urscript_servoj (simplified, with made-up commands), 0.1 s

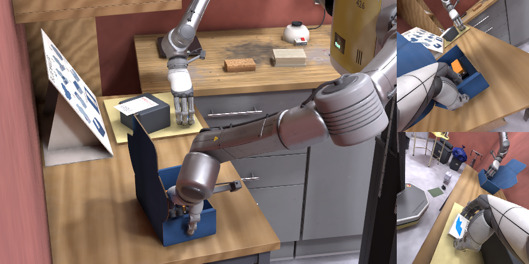R joints 61 84 -95 112 126 -30 -74, 467 -367 29, 0 1 -100, 13 99 1, 58, tips 13 14 134, 25 87 135, 6 88 135, -11 87 132. L joints 72 58 -95 96 120 -33 -57, 610 206 37, 0 0 -100, -8 100 0, 4, tips 17 -42 133, 25 -61 135, 7 -62 134, -11 -61 131. Torso joints 863. Base. Camera 896 1332 911, -23 -85 -47, -96 27 -1
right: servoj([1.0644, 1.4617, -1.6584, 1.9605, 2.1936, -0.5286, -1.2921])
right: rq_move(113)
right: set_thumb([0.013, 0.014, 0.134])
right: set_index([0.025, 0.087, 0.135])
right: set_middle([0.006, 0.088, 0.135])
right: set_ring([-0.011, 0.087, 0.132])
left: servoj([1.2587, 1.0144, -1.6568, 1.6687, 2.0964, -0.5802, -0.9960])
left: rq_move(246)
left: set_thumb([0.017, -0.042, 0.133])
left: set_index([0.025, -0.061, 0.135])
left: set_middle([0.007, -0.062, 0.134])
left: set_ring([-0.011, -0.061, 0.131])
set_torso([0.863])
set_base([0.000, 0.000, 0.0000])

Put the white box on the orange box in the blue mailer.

right: servoj([1.1240, 1.5043, -1.6722, 2.0002, 2.2030, -0.5556, -1.2649])
right: rq_move(150)
right: set_thumb([0.013, 0.031, 0.132])
right: set_index([0.024, 0.077, 0.134])
right: set_middle([0.006, 0.080, 0.134])
right: set_ring([-0.012, 0.085, 0.131])
left: servoj([1.2560, 1.0120, -1.6565, 1.6653, 2.0961, -0.5787, -0.9982])
left: rq_move(255)
left: set_thumb([0.010, -0.071, 0.119])
left: set_index([0.022, -0.045, 0.128])
left: set_middle([0.006, -0.054, 0.131])
left: set_ring([-0.011, -0.057, 0.129])
set_base([0.000, 0.000, 0.0001])
